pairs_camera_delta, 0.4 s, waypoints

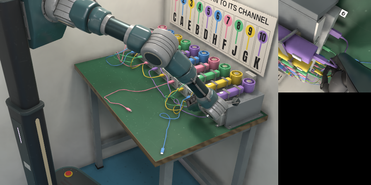R 233 -10 1418, -26 -69 67, -6 71 71, 0, tips 16 41 107, 19 54 109, 7 45 62, -10 43 55, -22 42 50. Base. Camera 892, 0 -83 -55

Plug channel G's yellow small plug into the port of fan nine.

position x=+6 y=-2 z=+2 rotation rx=+0.0 ry=+0.1 rz=+0.0 thumb thumb_x=+3 thumb_y=+10 thumb_z=-6 index index_x=+3 index_y=-11 index_z=-7 middle middle_x=+0 middle_y=+0 middle_z=+0 ring ring_x=+0 ring_y=+0 ring_z=+0 little little_x=+0 little_y=+0 little_z=+1
